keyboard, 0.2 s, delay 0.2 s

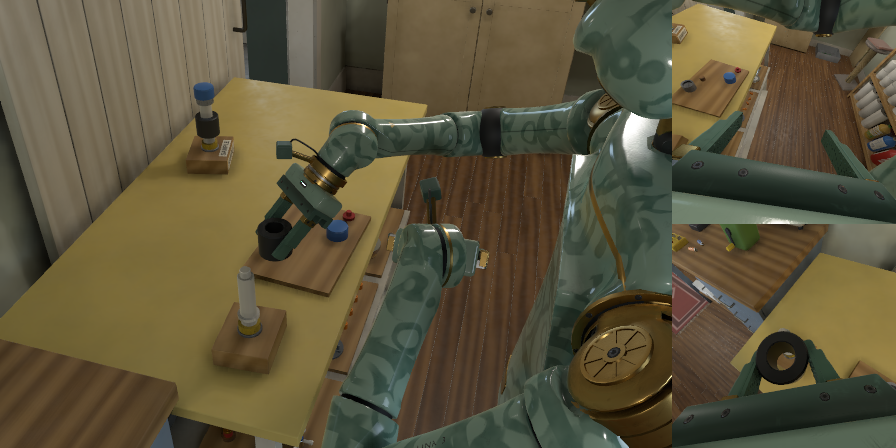R -91 677 854, -61 72 -34, -49 0 87, 55. L 166 634 786, 21 58 79, 97 0 -26, 110. Base. Camera 894, 1 60 80, 100 -2 0

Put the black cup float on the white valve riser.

R> a16 f6 s9 x10
